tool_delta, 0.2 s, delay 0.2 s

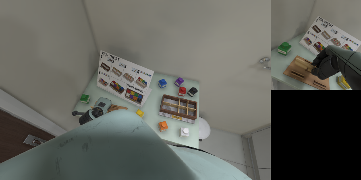R -213 782 358, -12 99 11, 32 -7 94, 0, tips 19 45 149, 31 64 150, 8 66 149, -13 52 67. Base. Head 62 57. Camera 893, 0 84 55, 100 0 0

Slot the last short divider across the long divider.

R442530467495500525499t501511497i499495498m499497499r500500500 B500500500 E500500
